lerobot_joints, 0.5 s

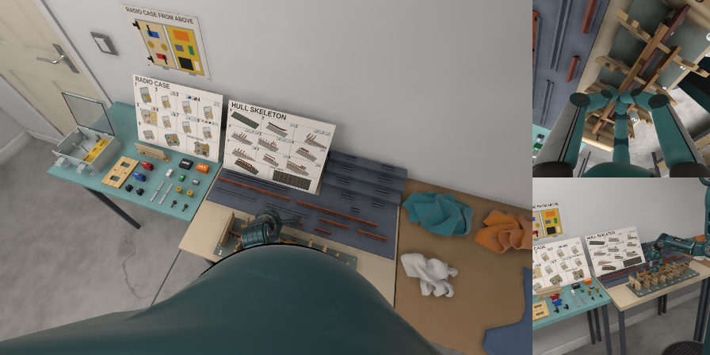R joints -17 -13 109 -22 -57 -147, 374 52 895, 6 0 -100, -98 17 -6, 2, tips 0 -13 152, 6 4 149, -6 3 151. Torso joints 835. Base. Camera 98 11 1716, 52 9 -85, 16 -99 0
{"j1.pos": -17.2, "j2.pos": -13.4, "j3.pos": 109.0, "j4.pos": -21.6, "j5.pos": -57.0, "j6.pos": -147.5, "grip.pos": 1, "thumb_x.pos": 0.0, "thumb_y.pos": -13.4, "thumb_z.pos": 152.2, "index_x.pos": 6.2, "index_y.pos": 3.6, "index_z.pos": 149.0, "middle_x.pos": -5.8, "middle_y.pos": 3.3, "middle_z.pos": 151.3, "t1.pos": 835.4, "forward.pos": 0.0, "left.pos": 0.0, "turn_left.pos": 0.0}

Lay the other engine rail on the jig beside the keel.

{"j1.pos": -17.2, "j2.pos": -14.0, "j3.pos": 106.0, "j4.pos": -22.5, "j5.pos": -52.8, "j6.pos": -146.1, "grip.pos": 0, "thumb_x.pos": 0.0, "thumb_y.pos": 0.1, "thumb_z.pos": 145.1, "index_x.pos": -4.7, "index_y.pos": -2.9, "index_z.pos": 142.0, "middle_x.pos": 8.9, "middle_y.pos": -4.9, "middle_z.pos": 140.4, "t1.pos": 835.4, "forward.pos": 0.0, "left.pos": 0.0, "turn_left.pos": 0.0}
